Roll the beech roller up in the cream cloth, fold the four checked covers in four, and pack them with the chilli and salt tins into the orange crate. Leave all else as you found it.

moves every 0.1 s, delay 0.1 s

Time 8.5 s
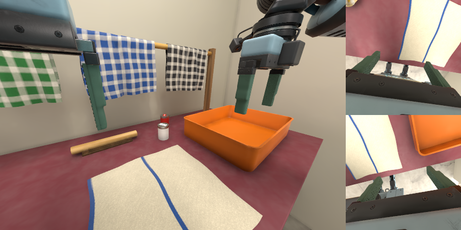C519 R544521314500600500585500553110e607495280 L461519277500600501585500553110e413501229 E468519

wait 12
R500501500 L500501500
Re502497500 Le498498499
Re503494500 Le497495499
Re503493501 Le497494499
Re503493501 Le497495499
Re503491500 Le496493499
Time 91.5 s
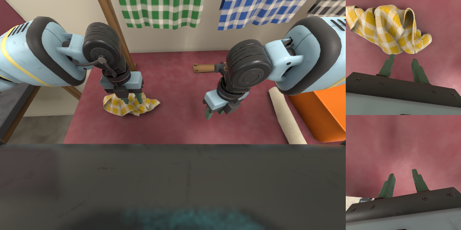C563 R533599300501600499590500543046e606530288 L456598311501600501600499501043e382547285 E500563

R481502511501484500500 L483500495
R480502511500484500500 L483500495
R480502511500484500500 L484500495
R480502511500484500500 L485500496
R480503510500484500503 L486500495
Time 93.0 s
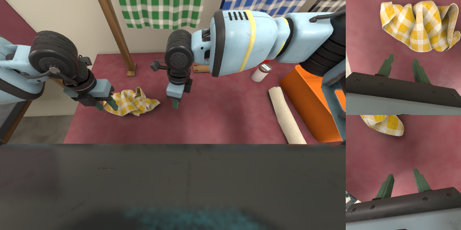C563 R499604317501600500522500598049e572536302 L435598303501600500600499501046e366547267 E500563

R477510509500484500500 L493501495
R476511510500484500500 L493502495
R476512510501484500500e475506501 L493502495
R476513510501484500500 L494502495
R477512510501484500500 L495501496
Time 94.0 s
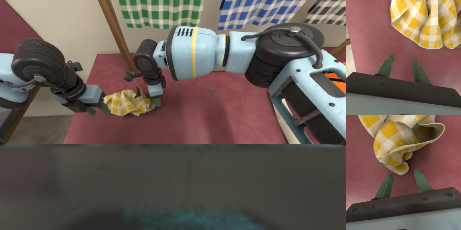C563 R479614325500600499475501597052e551544302 L429599299501600500600499501046e362547261 E500563

hold
R499503500
R498507500
R498511499
R498512499500500500497
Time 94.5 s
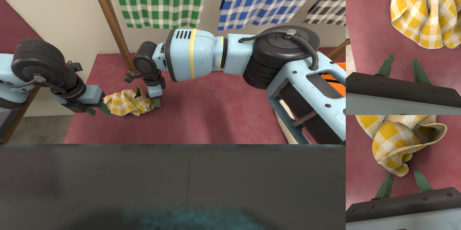C563 R479617325501600499475501597052e550546302 L429599299501600500600499501046e362547261 E500563

R498511500
R499509500
R500508500
R500507500
R500505500
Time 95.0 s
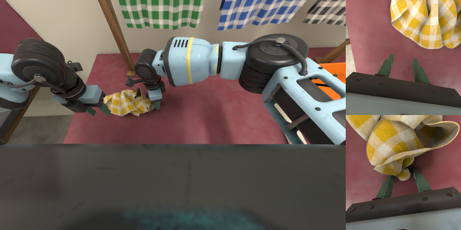C563 R478621325501600499475501597049e549548302 L429599299501600500600499501046e362547261 E500563

hold
R500502500500500500489
hold
hold
hold
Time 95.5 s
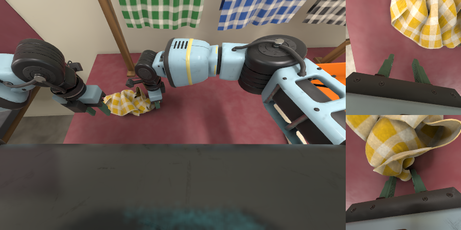C563 R478622325500600500475500597038e549549302 L429599299501600500600499501046e362547261 E500563

R500502499500500500490
hold
R500502500
hold
R500502500500500500490
hold
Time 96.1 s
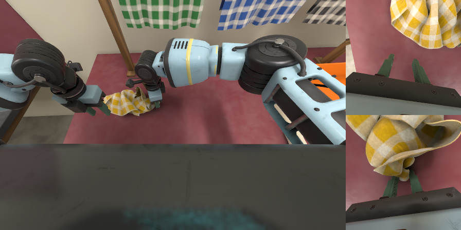C563 R478622325500600500475500597028e549549302 L429599299501600500600499501046e362547261 E500563

hold
hold
R500502500500500500491
R500502500500500500491
R500502500500500500495
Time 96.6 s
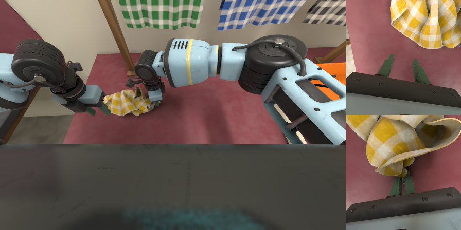C563 R478622325500600500475500597008e549549302 L429599299501600500600499501046e362547261 E500563

hold
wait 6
R501499500
R502495499
R504489499e506490501
R507486499e508488502
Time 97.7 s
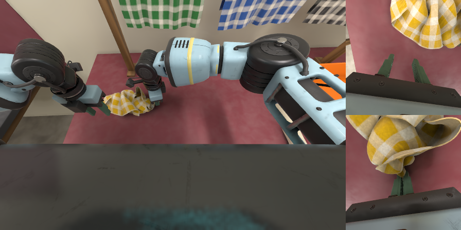C563 R479621324500600500475500597003e550548302 L429599299501600500600499501046e362547261 E500563

R509487499e510490502 Le500496500
R510488498
R512488498499501500500
R514491497499502500500
R517491497500502500500
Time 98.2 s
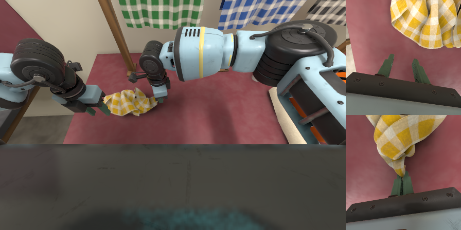C563 R484614324500600500476500597003e555543302 L429599299501600500600499501046e362546261 E500563

R520491497500502500500
R523491497500503500500
R525492496499503500500
R527492496499502500500e527490497
R530493496500502499500
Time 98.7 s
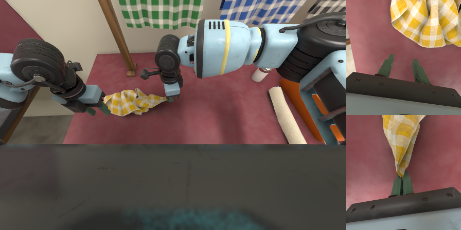C563 R497608322500600500481500598003e570539302 L429599299501600500600499501046e362546261 E500563

R533494496500503499500
R534495496500503500500
R528496497500502500500
R520498498
R510499499
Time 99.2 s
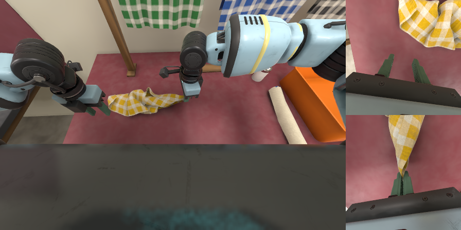C563 R512606320500600500485500599003e583537299 L429599299501600500600499501046e361546261 E500563

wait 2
R499501500500501500500
hold
R500500500
hold
R502495500
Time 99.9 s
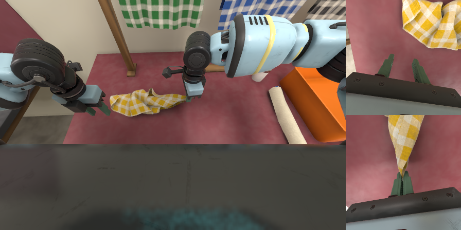C563 R513606320500600500485500599003e586537298 L429599299501600500600499501046e362546261 E500563

R503489501
R504481501e505486497
R505475502500501500500
R506473502
R507474502499501500500
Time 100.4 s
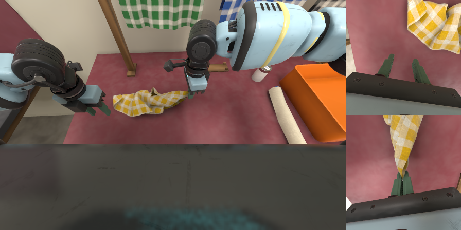C563 R516597320500600500486500599003e588531297 L429599299501600500600499501046e362546261 E500563

R507473502500501500500
R507472502500501500500
R507473502500501500500
R506473502500502500500
R506474502e504486495
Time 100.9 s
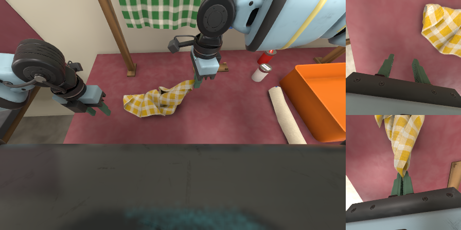C563 R519584321500600500487500599003e591526295 L429599299501600500600499501046e362546261 E500563

R506473502e502484495
R507473502500501499500e501484495
R506473502
R505478502500501500500
R504485502
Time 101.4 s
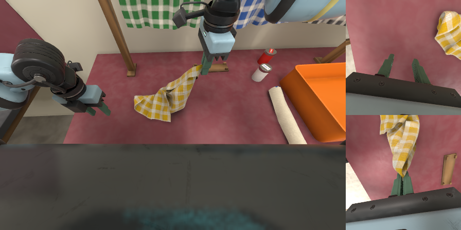C563 R522569322501600500489500599003e593518292 L429599299501600500600499501046e362546261 E500563

R502492501
hold
hold
hold
hold
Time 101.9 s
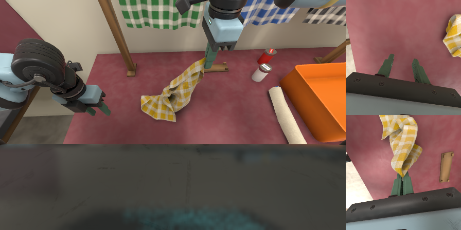C563 R523565322500600500490500599003e593516291 L429599299501600500600499501046e362546261 E500563

hold
hold
hold
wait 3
L510500499500496500500
L521500499500493500500
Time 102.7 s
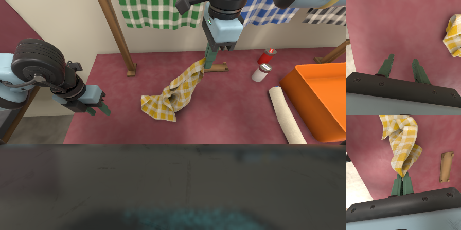C563 R523565322500600500490500599003e593516291 L429599299501600500600499502046e362546262 E500563

R501500500 L532500499500490500500
L538501499500488500503
L541502498500487500500
L541502498500486500504
L541502499500486500500e533502531
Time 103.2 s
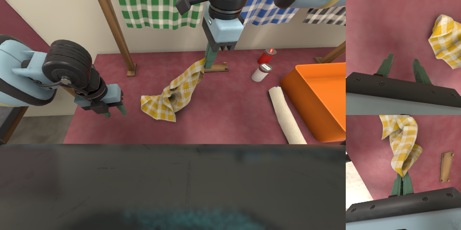C563 R523565322500600500490500599003e593516291 L446599298500600501598500520049e372548275 E500563

L540502500500486500500e534501529
L540503500500486499500e536502526
L539504500499486499503e534505522
L539504501500487500500
L538507502500488500500
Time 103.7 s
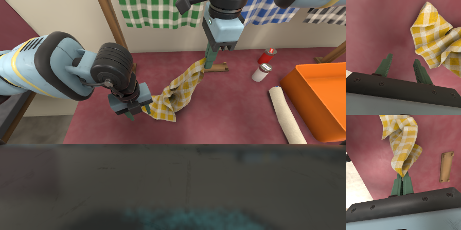C563 R523565322500600500490500599003e593516291 L470601298500600500588500547053e396550293 E500563

L538511504500488499500
L537514506500488499500
L537517507500488500500
L535518508500488500500
L528516506500491500500
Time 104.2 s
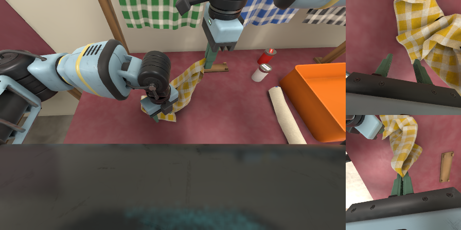C563 R523565322500600500490500599003e593517291 L488607301500600500577500564053e412555299 E500563

L518511505501494499500
L509505503501497499500
hold
L500500500500500500500
hold
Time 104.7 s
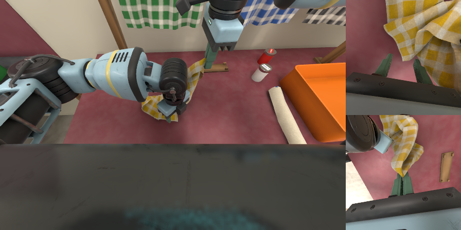C563 R523565322500600500490500599003e593517291 L497612303500600500570500572053e420558300 E500563

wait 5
L501504500
L503509500
L504513500
L503514501
L502513501
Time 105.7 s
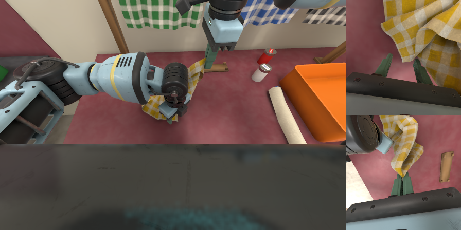C563 R523565322500600500490500599003e593517291 L498616303500600500570500571053e421560300 E500563

L501511500500500500496
L500509500
L500508500
L500506500
hold
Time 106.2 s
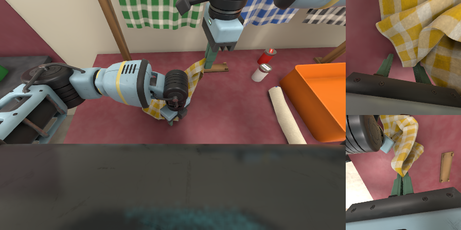C563 R523565322500600500490500599003e593517291 L498622304500600500570500571049e422563299 E500563

L500501500
L500501500500500500489
hold
hold
hold
L500501500500500499490
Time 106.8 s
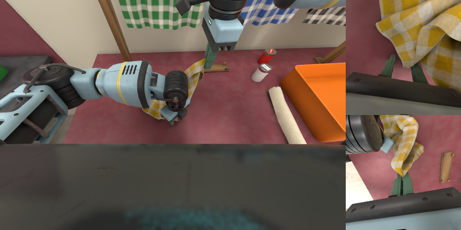C563 R523565322500600500490500599003e593517291 L498622303500600500570500571038e422563299 E500563

hold
L501501501
hold
L501501501500500500490
hold
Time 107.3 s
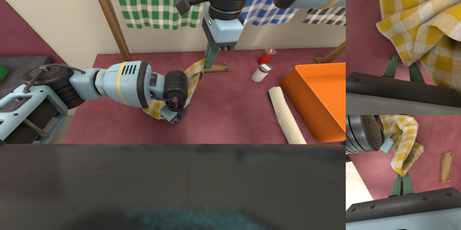C563 R523565322500600500490500599003e593517291 L498622303500600500570500572022e422563299 E500563

hold
hold
L500501501501500499491
L500501501500500500491
L500501501500500500495
hold
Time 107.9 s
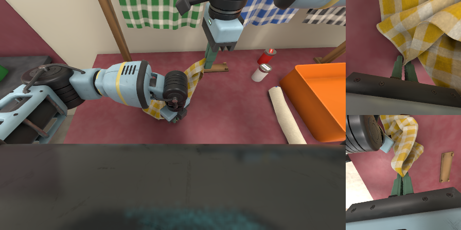C563 R523565322500600500490500599003e593517291 L498622303500600500570500572008e422563299 E500563

L500501500
hold
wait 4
L499497500500501500500
L497493499500503500500
R501499499 L494488498500505500500
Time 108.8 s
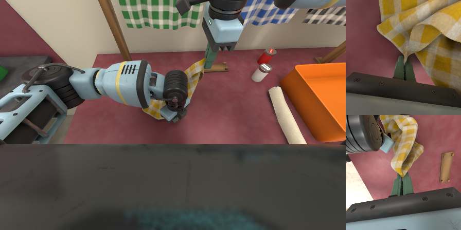C563 R523565322500600500490500599003e593517291 L498621303500600500571500571002e422563299 E500563

L491486498500507500500
R501498498 L490484498500507500500
R501498498 L489483498500507500500
R501498498 L488482499500508500500
R501497497500501500500 L487481498500509500500
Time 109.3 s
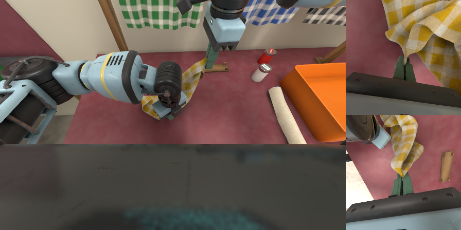C563 R524564321500600500490500599003e594516291 L493613302501600501579499561002e417559299 E500563

R501497497 L485481498500511500500
R500496496500501500500 L484480498500514500500
R500496496 L482480499500515501500
R500495495500501500500 L479480499500515501500
R500495494 L477479499500515500500
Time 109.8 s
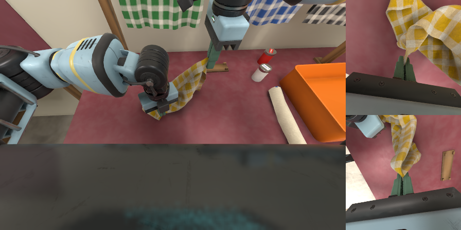C563 R524562320500600500491500600003e595515290 L484602301500600501591500541002e409552298 E500563

R500494494500501500500 L476478498500515500500
R500494494 L475477498500515500500
R500494493499501500500 L474477499500515501500e476484490
R499494492 L473477499500515501500e477484489
R499493492500501500500 L473477499499515500500e477487487
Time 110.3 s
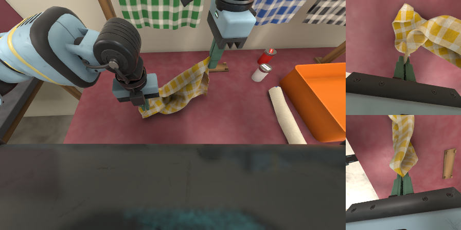C563 R524558315500600500493500600003e595513289 L469588300500600501599500511002e393543292 E500563

R500493492 L472477498499515500500
R500492492500501500500 L472476498500515500500
R500494491500501500500 L473477498500515501500
R499493491500501500500 L474477499500515501500
R499493492500501500500 L474477499500515500500
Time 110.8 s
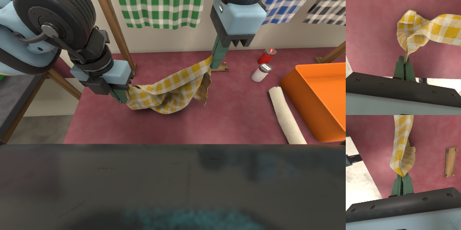C563 R524555311500600500495500600003e596511288 L456577299500600500599500485002e383538285 E500563

R499493491500501500500 L474477499500515500500
R498494490500502500500e500492496 L475477498500514501500e483487482
R498494490 L475477498500514501500e482481480
R497493490 L475476498500514500500e484485481
R496493489 L475476498500514500500e487491482
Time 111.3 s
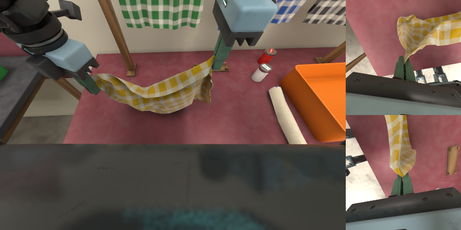C563 R523552306500600500497500600003e596508286 L442564298500600500591500459002e373532276 E500563

R495493488499501500500 L475477498500514501500e488494484
R494493488 L475477498500514501500e489496485
R494493488500501500500 L475476498500513500500e489496484
R494493488500501499500 L475476497500513500500
R495494490 L480481498500511500500
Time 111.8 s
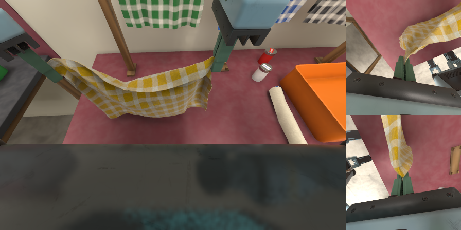C563 R520547300500600500498500600003e595505285 L429551296501600500578500437002e366528266 E500563

R497496493500501500500 L486487499500507501500
L493494500500504501500
R500500499
L500500500500500500500
hold
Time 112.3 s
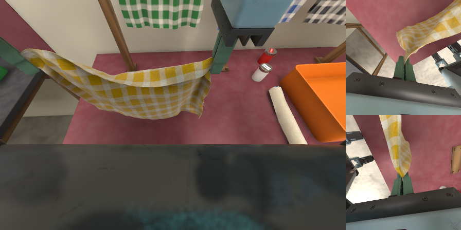C563 R519546297500600500499500600003e593503285 L423546296500600500571500430002e364528263 E500563

hold
hold
hold
hold
hold
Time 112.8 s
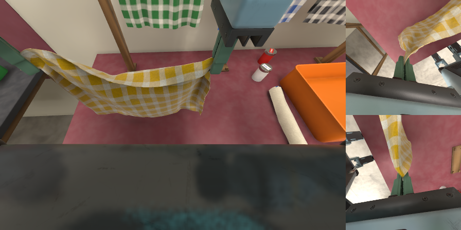C563 R519546297500600500499500600003e593503285 L423546296500600500572500430002e364528263 E500563

hold
hold
hold
hold
hold
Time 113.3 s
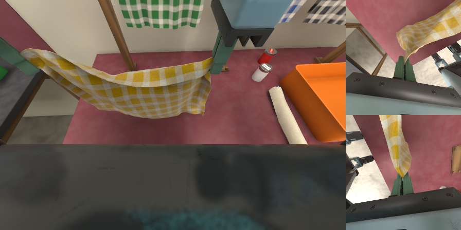C563 R519546297500600500499500600003e593503285 L423546296500600501572500430002e364528263 E500563

hold
hold
hold
hold
hold
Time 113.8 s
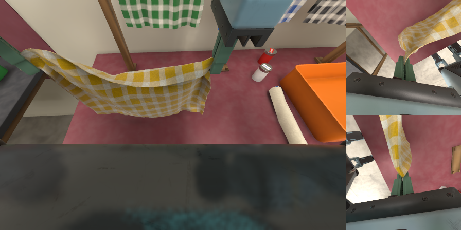C563 R519546297500600500499500600003e594503285 L423546296500600500572500430002e364528263 E500563

hold
hold
hold
hold
hold
